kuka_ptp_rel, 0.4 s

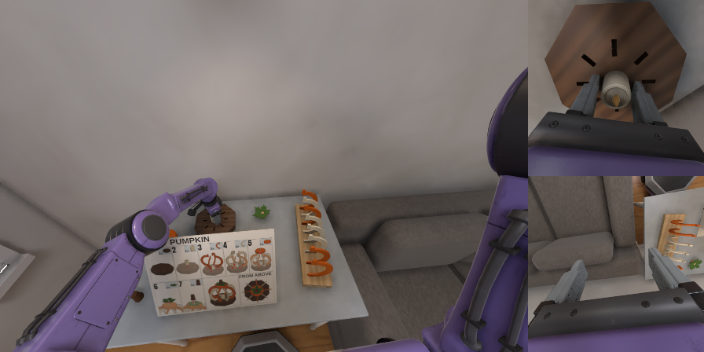R joints 155 -9 -79 101 57 -101 -50, 262 -559 520, 0 0 -100, 0 100 0, 94. L joints 85 0 29 33 -17 -67 -24, 640 161 54, 0 0 -100, 86 50 0, 50. Torso joints 823. Base. Head -7 43. Camera 132 -11 784, 72 -9 -69, -13 -99 0

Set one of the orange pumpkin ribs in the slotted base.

R: PTP_REL {A1 0.04, A2 0.02, A3 -0.05, A4 0.04, A5 -0.03, A6 0.03, A7 -0.09}
L: PTP_REL {A1 12.88, A2 3.10, A3 -1.12, A4 16.44, A5 -0.54, A6 2.20, A7 3.28}
